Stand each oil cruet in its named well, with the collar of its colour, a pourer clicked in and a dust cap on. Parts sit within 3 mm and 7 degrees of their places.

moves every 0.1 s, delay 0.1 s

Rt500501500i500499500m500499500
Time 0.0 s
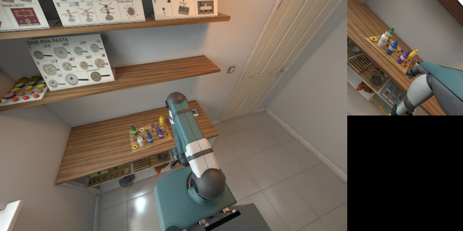C549 R504723337499600500467500594096t515488623i521606624m504606625e503593352

R496500502500498500500t500512501i500488501m500488500
R489500504500496500500t500511501i500486501
R477501507500493500500t500514501i500487500m500488500
R464501511500489500500t500505501i500498500m500499500
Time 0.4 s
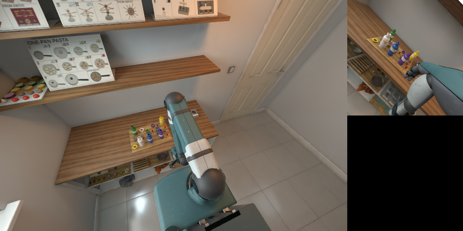C549 R500724338500600500463500593081t515499624i521593625m504596625e501592351

R455501514500487500500t501519500i500490501m500494500
R450500515500487500500t500505500i500495500m500498500
R449500515500488500500t501518499i500486500m500493500
R448500514500489500500t499493499i500503499m500498500
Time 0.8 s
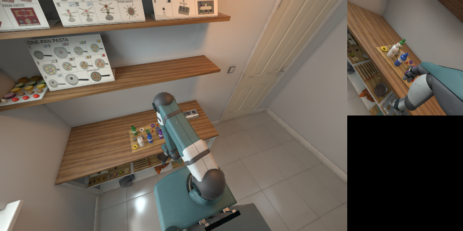C549 R482724345500600500447500585061t516511625i521584626m504591625e489587343

R449500514500490500500
R451499513500491500500
R460499510500494501500t500496500i500503500
R472499506500496501500
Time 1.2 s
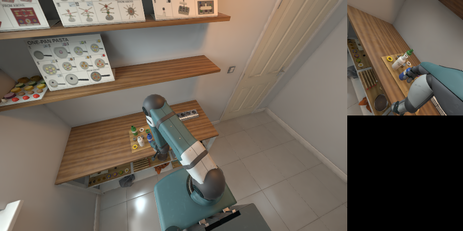C549 R461724351501600500435501576067t515506624i521587625m504589625e481583335

R485499503
hold
hold
hold
B504500497
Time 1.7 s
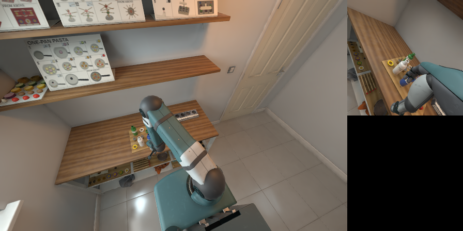C549 R455724352500600500434500575068t515506624i521588625m504589625e478583333

R500500500 B516500490
B531500481
B544499473
B553498467
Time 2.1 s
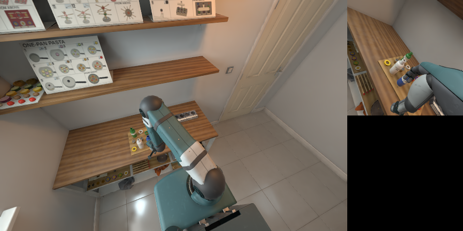C549 R455723353500600500434500575068t515506624i521588625m504589625e477583335

B558498465
B558498467
B553499469
B542499474
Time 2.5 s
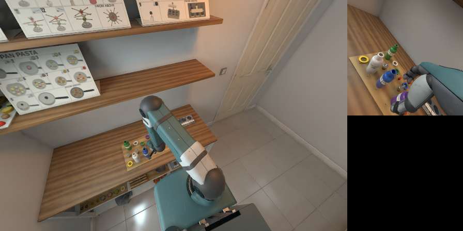C549 R455724352500600500434500575068t515506624i521588625m504589625e478583333

B529499481
B515500491
R501498497501499500500
hold
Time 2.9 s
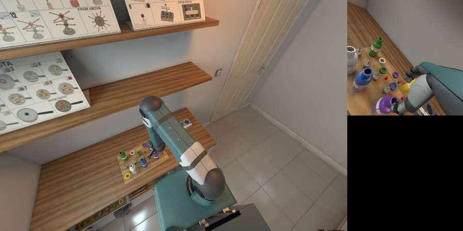C550 R455724352500600499434500575068t515506624i521588625m504589625e478583332

hold
hold
hold
R500499500
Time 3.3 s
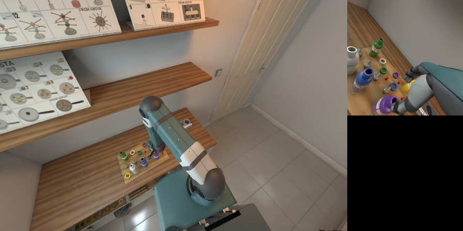C549 R455724352500600500433500574068t515506624i521588625m504589625e478583333

Re502499497
Re504499496
Re505500494
Re505499494
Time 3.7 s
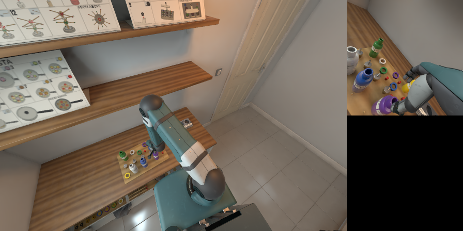C549 R455721352500600500433500574068t515506624i521588625m504589625e479580332

Re505500494
R500500500e504500495
R500501500e503501497
hold
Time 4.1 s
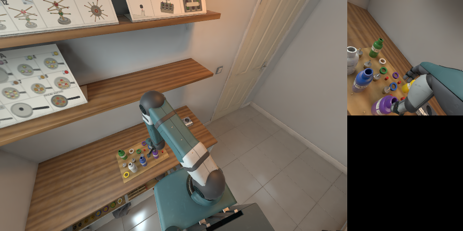C549 R455715352500600500433500574068t515506624i521588625m504589625e481574330

hold
hold
R503503500
R506506500500501500500
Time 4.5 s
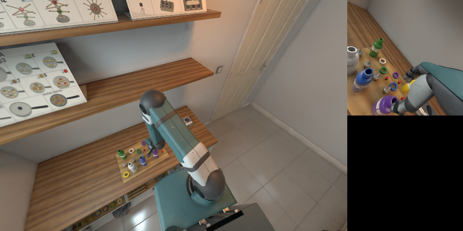C549 R455714352500600500433500574068t515506624i521588625m504589625e481573329

R510512499500502500500
R512517499500503500500
R509516500
R504511500
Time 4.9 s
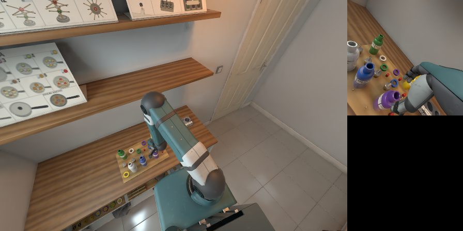C549 R459719352500600500435500576068t515506624i521588625m504589625e481578332

R502506500
hold
hold
hold
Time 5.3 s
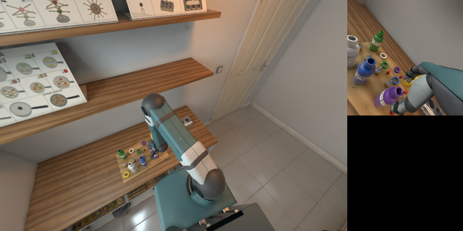C549 R460722352500600500435500576068t515506624i521588625m504589625e480581334

hold
R500505500
R500512500
R500523500
R500531501
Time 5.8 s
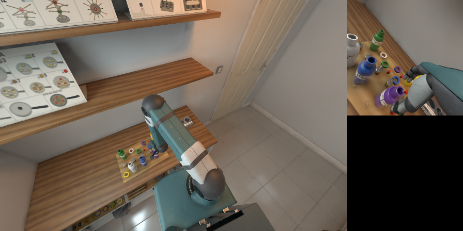C549 R460724352500600500435500576068t515506624i521588625m504589625e480583335

R500532501
R500527500
R501519500
R501511500
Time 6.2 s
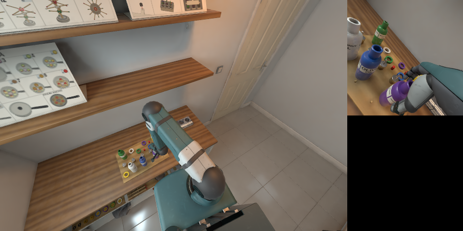C549 R460737352500600500435500576068t515506624i521588625m504589625e477596338

R500505500
hold
hold
hold
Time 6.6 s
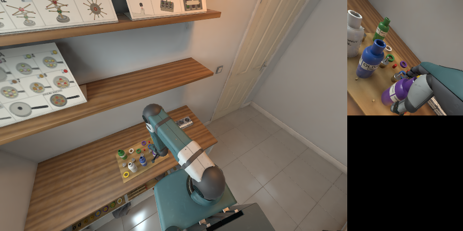C549 R460740352500600500435500576068t515506624i521588625m504589625e477599338

Rt500512500i500488500m500488500
hold
Rt500511500i500488500m500488500
Rt500510500i500495500
Rt500497500i500501500m500495500
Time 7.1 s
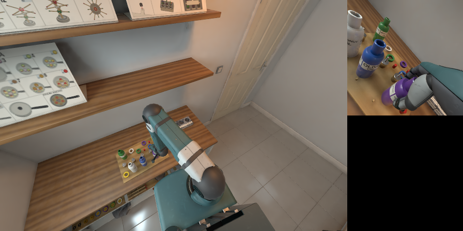C549 R460740352500600500435500576047t515516625i521577625m504577626e477599338

Rt500501499i500498499m500499499
Rt501507499i500493499m500497499
Rt501516498i500490499m500496499
Rt501516498i499490499
Rt501517497i499489498m500494498
Ri499488498m500493498
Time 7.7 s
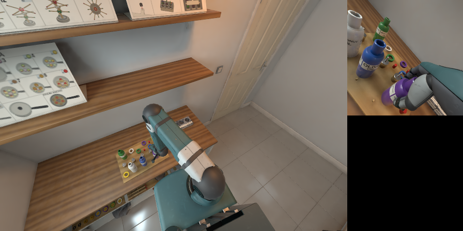C549 R460740352500600500435500576043t515517624i521575625m504575625e477599338

hold
hold
R501492500499501500500
R501482500
